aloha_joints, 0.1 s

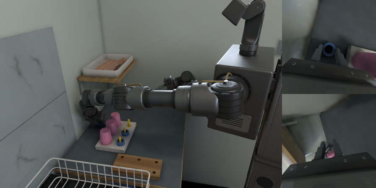R joints 9 -7 -17 137 41 -87 46, 522 -156 977, 82 27 -50, -47 -15 -87, 25. L joints 82 10 -114 28 -41 40 58, 748 159 857, 19 -53 -83, -94 -34 0, 40. Torso joints 735. Base. Camera -3 888 1531, 48 -76 -44, -86 -52 -3
[1.435, 0.176, -1.983, 0.487, -0.717, 0.706, 1.004, 0.37, 0.155, -0.125, -0.298, 2.394, 0.713, -1.516, 0.795, 0.23, 0.735, 0.000, 0.000, 0.000]

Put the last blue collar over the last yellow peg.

[1.441, 0.183, -1.978, 0.497, -0.723, 0.702, 1.002, 0.33, 0.155, -0.125, -0.298, 2.395, 0.713, -1.516, 0.795, 0.23, 0.735, 0.000, 0.000, 0.000]
